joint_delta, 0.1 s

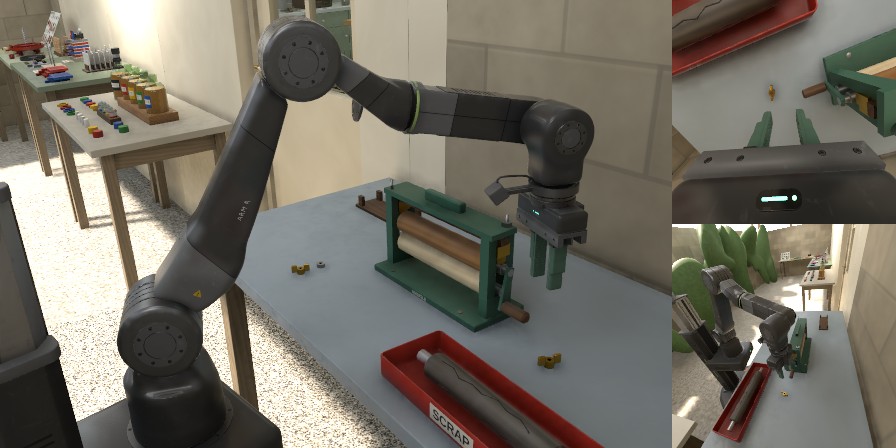R joints 30 39 62 0 78 -4, 529 -342 147, 0 0 -100, 43 90 0, 34. Torso joints 343. Base. Camera -257 -797 619, 59 71 -40, 75 -66 -6

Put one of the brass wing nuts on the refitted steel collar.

R521526528500447529500
